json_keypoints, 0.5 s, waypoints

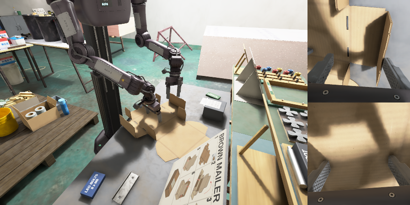R 433 3 17, 1 22 -98, -100 5 0, 99. L 442 169 90, 19 -23 -96, 10 97 -21, 84. Base. Camera 951 -504 605, -59 58 -56, 70 71 0
{"right": {"points": [431.7, -23.4, 133.5, 492.5, 0.2, 16.6, 373.6, 6.0, 16.5]}, "left": {"points": [419.4, 195.6, 205.2, 446.8, 219.2, 79.5, 436.5, 117.9, 101.4]}, "base": [0.0, 0.0, 0.000]}

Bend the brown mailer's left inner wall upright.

{"right": {"points": [429.8, -24.4, 123.6, 490.5, -0.6, 6.7, 371.6, 5.2, 6.7]}, "left": {"points": [422.7, 153.3, 182.2, 444.8, 176.3, 55.3, 435.6, 75.1, 78.1]}, "base": [0.0, 0.2, 0.000]}
